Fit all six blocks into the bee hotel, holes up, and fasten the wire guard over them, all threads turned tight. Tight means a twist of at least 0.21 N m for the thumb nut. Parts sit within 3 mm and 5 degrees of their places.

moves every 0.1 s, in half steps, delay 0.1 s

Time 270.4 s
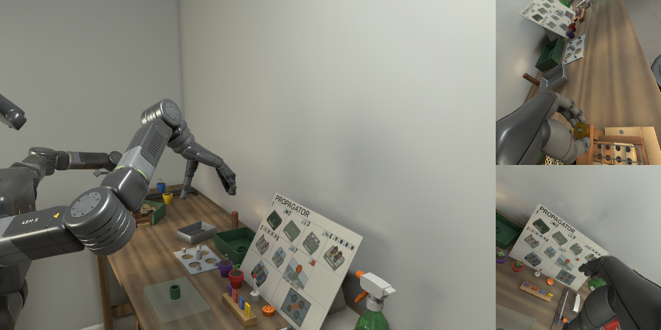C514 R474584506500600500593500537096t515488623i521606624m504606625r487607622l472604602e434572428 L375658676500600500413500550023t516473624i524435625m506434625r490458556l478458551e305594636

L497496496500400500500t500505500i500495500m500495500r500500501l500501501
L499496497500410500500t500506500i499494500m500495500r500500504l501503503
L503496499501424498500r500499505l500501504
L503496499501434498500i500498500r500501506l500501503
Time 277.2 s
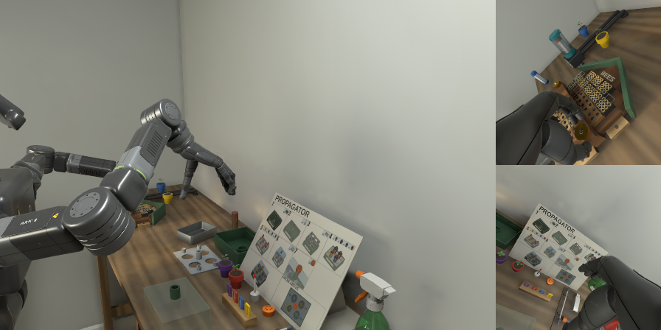C514 R474584505500600500593500537096t515488623i521606624m504606625r487607622l472604602e434572428 L374658676501600501539500408036t515478624i523427626m506427626r490460566l478461559e308595637

L500500496499390502500i500506500m500506500e592544506
L500498496499434502500t500501500i500506500m500506500
L499496497500492500500i500506500m500506500
L496498495500554500500i500506500m500501500
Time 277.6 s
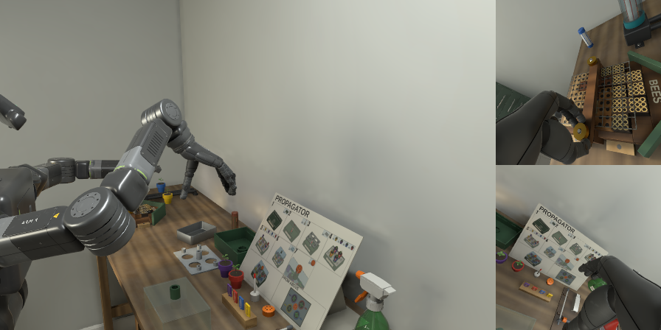C514 R474584506500600500593500537096t515488623i521606624m504606625r487607622l472604602e434572428 L375658676500600500589500455025t515474624i523434626m506434626r490460566l478461559e324604638

L496498495500596500500t500499500i500502499m500502499
L497498496500618500500t500495499i500502498m500503498
L499498497498624499500t501490498i499505498m500505498r500500498l501500498
L500498496498624499500t501489497i499506498m500505498r500500497
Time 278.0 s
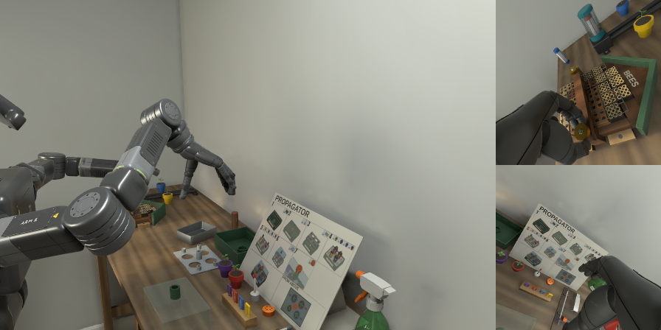C514 R474583505500600500593500537096t515488623i521606624m504606625r487607622l472604602e434572428 L374658676500600500547500412022t515474624i524437625m506438625r490460566l478461559e308595637

L500498496498622499500t501489497i499508498m500505498r500500497l501500497
L500498496498620499500r500500497
L500498496498614499500r500500497l501500498
L498498495499596497500t500491498r500500497l501500498
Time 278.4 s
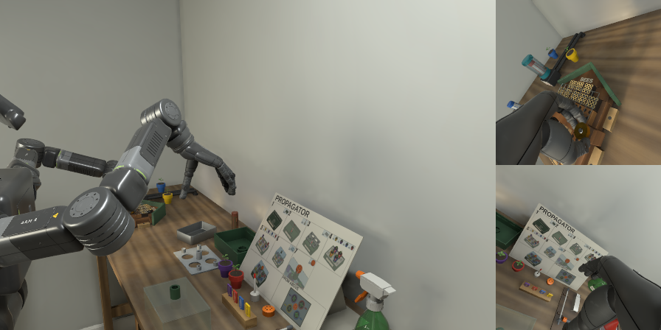C514 R474584505500600500593500537096t515488623i521606624m504606625r487607622l472604602e434572428 L374658676499600500468499405020t516472623i524436625m506438625r490460562l479461556e294582631

L498498495499578497500r500500497l500500498
L498498495499566497500
L498498495498562499500i498510497m499506498r500499497l500500498
L497498496498560499500
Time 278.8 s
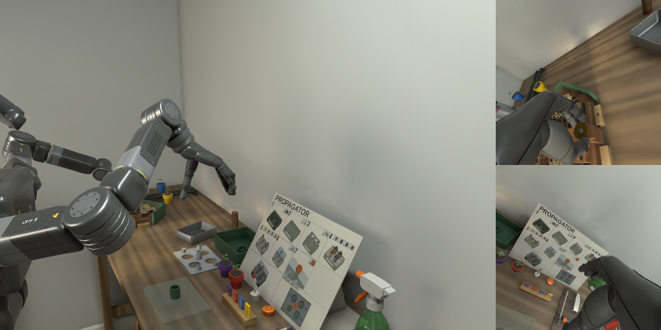C514 R474584506500600500593500537096t515488623i521606624m504606625r487607622l472604602e434572428 L375658676500600500424500435020t515471623i524436626m506437625r490460559l479461554e291578629

L499498497500560500500
L499498497500558500500r500499499l500499499
L497498496498562499500
L496498498497574501500
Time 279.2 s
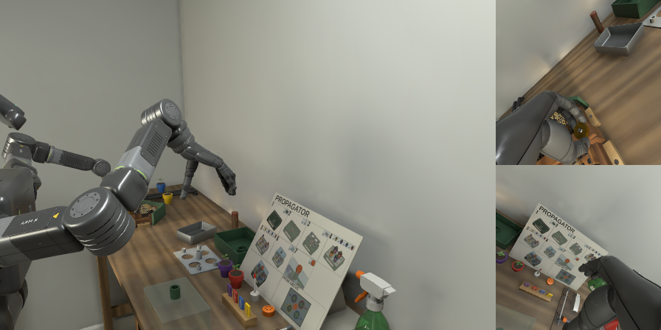C514 R474584505500600500593500537096t515488623i521606624m504606625r487607622l472604602e434572428 L375658676500600501407500464019t516472623i524437625m505438625r490459557l479460552e291581629

L497496496497586501500t500492498r499498499l500499499
L499496497498598499500
L499496497498610499500t499493498
L497496496498594499500t500496499i499504499m500503499r500501500
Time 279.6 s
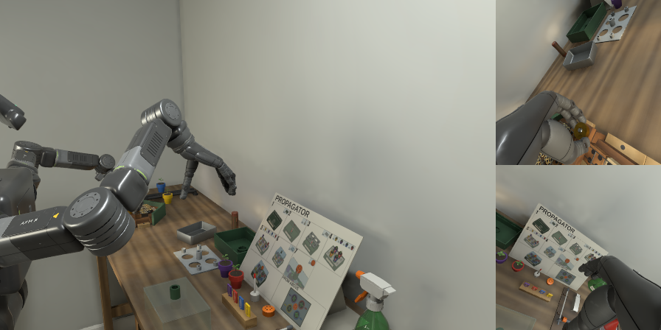C514 R474584505500600500593500537096t515488623i521606624m504606625r487607622l472604602e434572428 L375658676500600501401500517019t515472623i524437625m505438625r490457556l478459551e297589633

L497494496497556501500t501500500i500499500m500499500l500501501
L496494498499494502500t500501500
L496496498499434502500i500498500m500498500
L495496497500400500500t500502500i500498500m500498500
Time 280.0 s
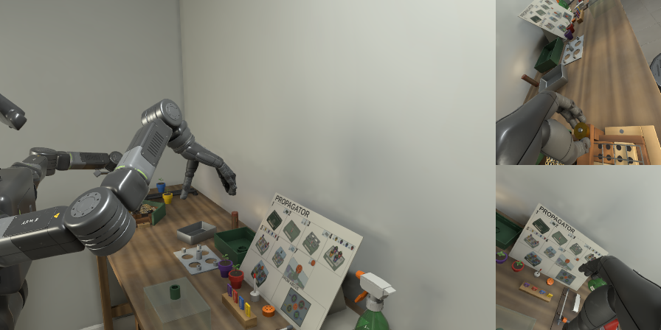C514 R474584506500600500593500537096t515488623i521606624m504606625r487607622l472604602e434572428 L375658676500600500416500554022t516473624i524435626m505437625r490458556l478459552e306594636

L497496496500396500500t500503500i500498500m500497500
L499498497500404500500t500505500i499493499m500493499r500500503l501501502
L501498498501418498500m501493499r500501504l502502503
L501498498501430498500t499503501i500496500r500501507l501501505
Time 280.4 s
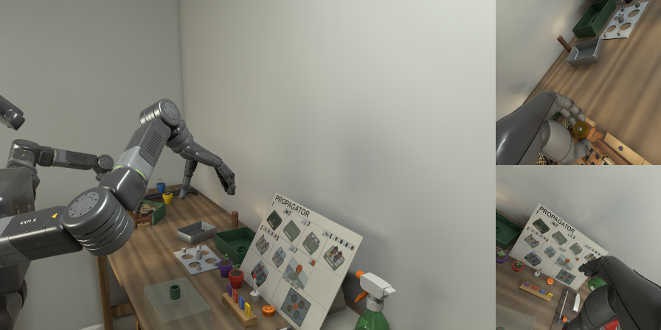C514 R473583505500600500593500537096t515488623i521606624m504606625r487607622l472604602e434572428 L374658676499600500401499485032t516477624i524429625m505430625r490459558l478460553e292584630

L504496497501438498500m501499501
L502496496500442500500r500500504l500500502
L502496496500444500500i500501500r500500502l500500502
L502498496500442500500r500500502e504490500
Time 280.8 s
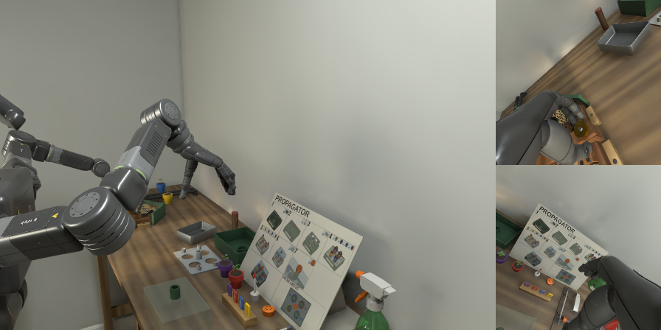C514 R474584505500600500593500537096t515488623i521606624m504606625r487607622l472604602e434572428 L374658676499600500413500451037t515479625i524427626m506427625r490460564l478461557e292577629

L501498498500442500500e496516503
L500498500501442498500r500500501l501500501e497532505
L500498500500434500500e506538510
L501498498500412500500
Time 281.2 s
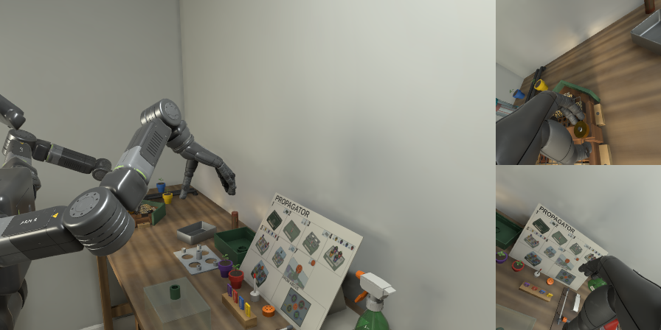C514 R474584505500600500593500537096t515488623i521606624m504606625r487607622l472604602e434572428 L374658676500600500437499423037t515479625i524427625m506427625r490460566l478461559e292578629

L503494499502392501500
L501496498502382501500
L503496499502378501500
L500498500500376500500
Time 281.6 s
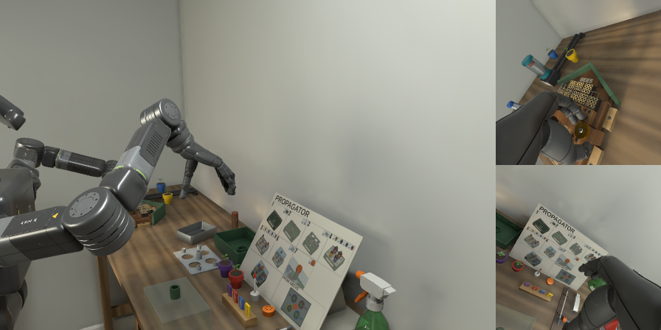C514 R474583505500600500593500537096t515488623i521606624m504606625r487607622l472604602e434572428 L374658676500600500506500400037t515479625i524427625m506427626r490460566l479461559e303590635

L501500498500374500500t500495500i500504500m500505500
L499500497499376502500t500494500i500505500m500506500
L501500494499390502500t500494500i500505500m500506500e594550507
L501498494499432502500t500495500i500505500m500506500
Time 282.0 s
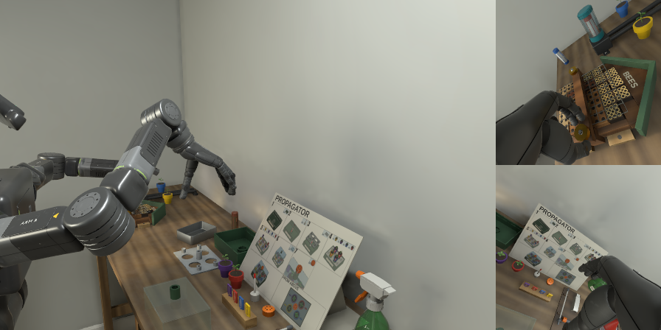C514 R474584505500600500593500537096t515488623i521606624m504606625r487607622l472604602e434572428 L374658676501600500578500437028t515475625i524431625m506432626r490460566l479461559e321603638

Lt500501500i500505500m500506500
Li500506500m500501500
Lt500498500i500501500m500502499
L499498497t501492498i499502499m500504498r500500499
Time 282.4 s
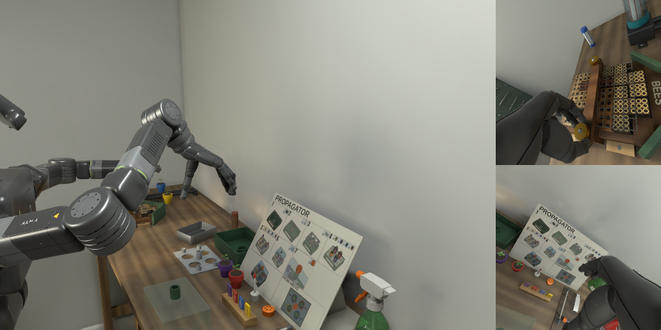C514 R474584505500600500593500537096t515488623i521606624m504606625r487607622l472604602e434572428 L374658676500600500589500454024t515474625i524436626m507435626r490460566l479461559e324604638

L501498498500532500500t501489498i499503499m500505498r500500497l500500498
L500498500500576500500t501489497i499505498m499506498l501500497
L498498499500610500500t501489497i499507498m499507497r500500497
L496498498498622499500t501487497m500508497r500500497l501499497
